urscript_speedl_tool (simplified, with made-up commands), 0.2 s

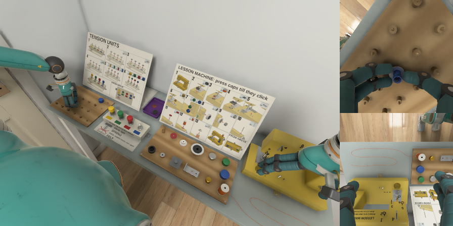R 339 411 142, 0 100 0, -90 0 44, 126, tips 0 -75 146, 12 74 147, -12 74 147. L -467 646 604, 0 100 0, -18 0 98, 15, tips 0 18 129, 12 -14 131, -12 -13 131. Base. Camera 656, 4 75 66, 100 -6 0

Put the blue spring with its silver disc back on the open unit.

right: speedl(in_tool([0.000, 0.000, 0.000, 0.00, 0.00, 0.00]), a=5)
right: rq_move(0)
right: set_thumb([0.000, 0.000, 0.000])
right: set_index([0.000, 0.000, 0.000])
right: set_middle([0.000, 0.000, 0.000])
left: speedl(in_tool([0.000, 0.000, 0.000, 0.00, 0.00, 0.00]), a=5)
left: rq_move(233)
left: set_thumb([0.000, 0.000, 0.000])
left: set_index([0.000, 0.006, -0.002])
left: set_middle([0.000, 0.007, 0.001])
set_base([0.000, 0.000, 0.00])
